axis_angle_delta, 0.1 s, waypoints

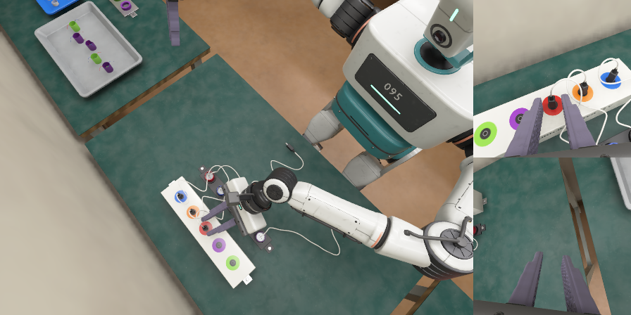R 478 -518 971, 33 30 -89, -21 -90 -38, 30. L 683 -3 866, 69 -14 -71, -17 -99 2, 30. Base. Camera 639 80 1562, -17 -28 -95, -83 55 -1

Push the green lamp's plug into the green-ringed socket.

right position: 0.0 0.1 0.0
left position: -1.0 0.2 1.4; rotation: 0.69 -0.50 -0.53 1.5
base: 0.0 0.0 0.0
